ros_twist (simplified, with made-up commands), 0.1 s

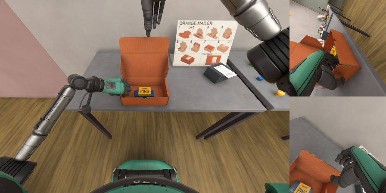R 580 -12 1118, 6 0 -100, 100 2 6, 41, tips 15 19 124, 21 75 125, 4 75 125, -12 75 122, -27 78 109. L 487 121 842, 46 -10 -88, -3 99 -12, 32, tips 15 -23 125, 21 -70 126, 4 -70 126, -12 -71 122, -28 -74 110. Base. Head 0 43. Camera 152 0 1253, 61 0 -79, 0 -100 0

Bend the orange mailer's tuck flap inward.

right_twist: {linear: {x: 0.036, y: 0.011, z: -0.091}, angular: {x: 0.00, y: 0.00, z: 0.00}}
right_gripper: {position: 0.035}
right_thumb: {thumb_x: -0.001, thumb_y: 0.026, thumb_z: 0.000}
right_index: {index_x: 0.000, index_y: -0.026, index_z: 0.000}
right_middle: {middle_x: 0.000, middle_y: -0.025, middle_z: 0.000}
right_ring: {ring_x: 0.000, ring_y: -0.024, ring_z: 0.000}
right_little: {little_x: 0.000, little_y: -0.024, little_z: 0.000}
left_twist: {linear: {x: 0.040, y: -0.001, z: -0.089}, angular: {x: 0.00, y: 0.00, z: 0.00}}
left_gripper: {position: 0.022}
left_thumb: {thumb_x: 0.000, thumb_y: -0.013, thumb_z: 0.000}
left_index: {index_x: 0.000, index_y: 0.018, index_z: 0.000}
left_middle: {middle_x: 0.000, middle_y: 0.018, middle_z: 0.000}
left_ring: {ring_x: 0.000, ring_y: 0.014, ring_z: 0.000}
left_little: {little_x: 0.001, little_y: 0.011, little_z: 0.000}
cmd_vel: {linear: {x: 0.000, y: 0.000}, angular: {z: 0.00}}
head: {pan: 0.00, tilt: 0.00}
